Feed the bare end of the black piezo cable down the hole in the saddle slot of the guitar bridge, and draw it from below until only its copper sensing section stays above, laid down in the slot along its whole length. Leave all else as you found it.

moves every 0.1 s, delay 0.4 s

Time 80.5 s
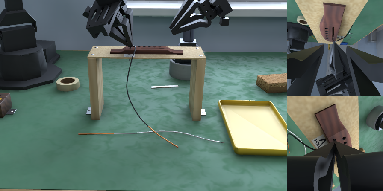C526 R495557418540587529522460589000 L515545415416555498509509401031

hold
hold
hold
R497494500499500499500
R493495499500500499500
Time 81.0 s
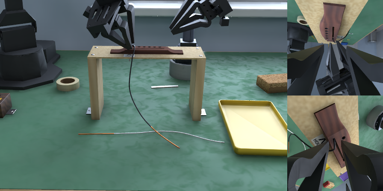C526 R495557418540587529522460589017 L515545415416555498509509401031

R487492495501498498500
R482489490502495495500
R483487482504489488500
R486488475506483480500
R490492470508478473500
R491496471509476468500
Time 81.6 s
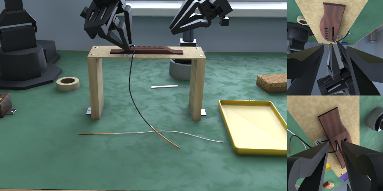C526 R493557417540587530521460589017 L515545415416555498509509401031

R490498475510476465500
R489498481510476463500
R487498486509477461500
R487498489507478460500
R488499491505479459500
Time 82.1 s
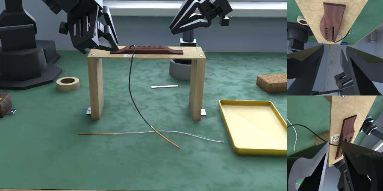C526 R487555409551570550484451585017 L515545415416555498509509401031

R489501492504480459500
R491504492502480460500
R493508493500481462500
R497511497499484468500
R501513502498488476500
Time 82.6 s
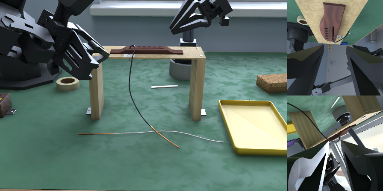C526 R483557405558534574435464567017 L515544415416555498509509401031

R504512506499493485500
R506508508499496492500
R505503506499498496500
R503501505
hold
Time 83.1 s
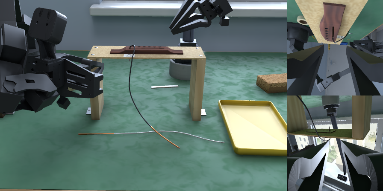C526 R480562404550510586414497550017 L515544415416555498509509401031

hold
R505499503501500499500
R509499506503500499500
R514501510506500499500
R518503513508499499500
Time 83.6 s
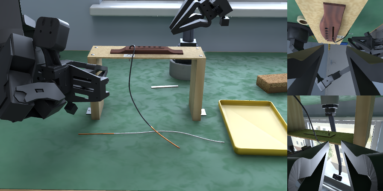C526 R482564406548508587412501548017 L515544415416555498509509401031

R519503515508498498500
R518501516507497498500
R516499516507497497500
R513497516506497497500
R512497517506496497500
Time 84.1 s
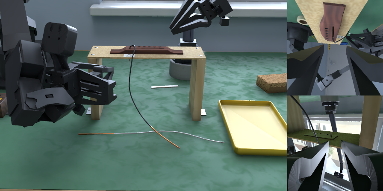C526 R485565409547502588412499548017 L515544415416555498509509401031

R511496516505496497500
R510496515505496497500
R508496512504497497500
hold
hold
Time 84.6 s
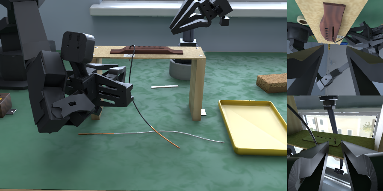C526 R491566414544494590410497544017 L515544415416555498509509401031

hold
hold
hold
R501492501499500498500
R502488501498501497500
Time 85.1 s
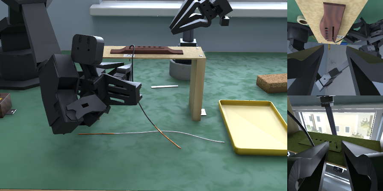C526 R493566418541490591409497541017 L515544415416555498509509401031

R503486503497501497500
R504485506
R505484509
R505482510496499497500
R505481510
R505480508
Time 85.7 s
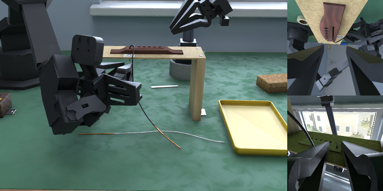C526 R493566418542489590409497542017 L515544415416555498509509401031

R504481506
hold
hold
hold
hold
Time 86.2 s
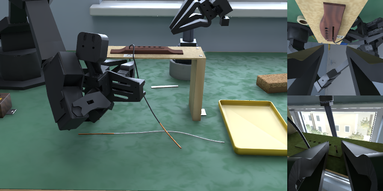C526 R494565421541489591409497541017 L515544415416555498509509401031

R502484501496500497483
hold
hold
hold
hold
hold
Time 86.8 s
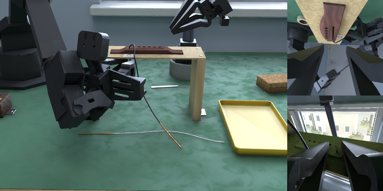C526 R495565421541489591409497541016 L515544415416555498509509401031

hold
hold
hold
R502486501
R502489501
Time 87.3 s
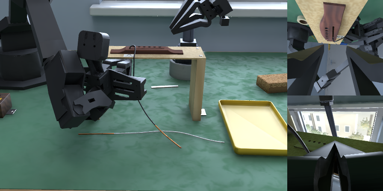C526 R495565421541489591409497541000 L515544415416555498509509401031

R502494500497500498500
R502500500
R502506499497500499500
R501512497497500500500
R498519493494500502500
R494523489491500503500
R490525482487501504500
R488526477484501505500
R487524473482501506500
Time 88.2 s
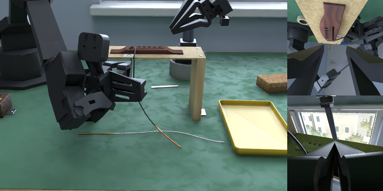C526 R495567421541490591409498541000 L515544415416555498509509401031

R486520470481501506500
R484516468482501506500
R482513466482502506500
R481511465482502506500
R480509463482502506500
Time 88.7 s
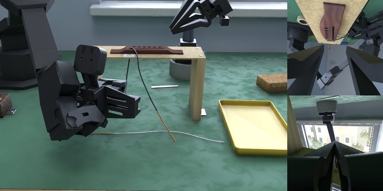C526 R491577416541506591409498541000 L515544415416555498509509401031

R480506462482501505500
R479504462482501505500
R479502462482501505500
R479501462483501505500
R480501463485501505500
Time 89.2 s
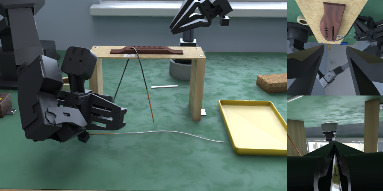C526 R485583405540529587409498542000 L515544415416555498509509401031

R481501465486501504500
R485500471489501503500
R489499477491501502500
R493498484494501501500
hold
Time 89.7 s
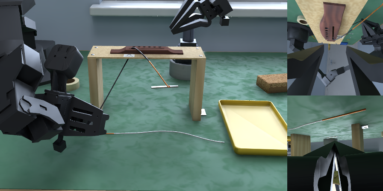C526 R477586393537549579409500542000 L515544415416555498509509401031

hold
hold
hold
hold
hold
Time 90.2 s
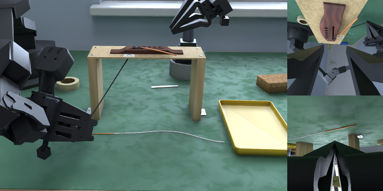C526 R474587386535557574410500543000 L515544415416555498509509401031

hold
hold
hold
hold
hold
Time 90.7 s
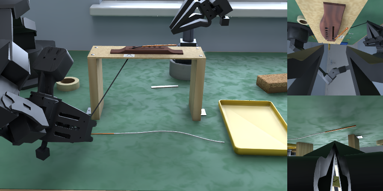C526 R473587386535557574410500543000 L515544415416555498509509401031

hold
hold
hold
hold
hold
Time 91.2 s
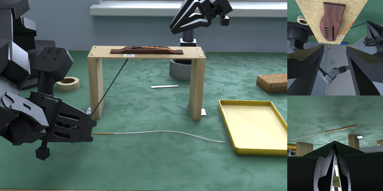C526 R473587386535557574410500543000 L515544415416555498509509401031

hold
hold
hold
hold
hold
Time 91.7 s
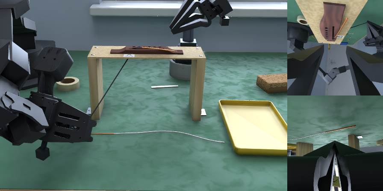C526 R473587386535557574410500543000 L515544415416555498509509401031

hold
L499488499499500502497
L498490498
L498492497499501500500
L498494495499503498500
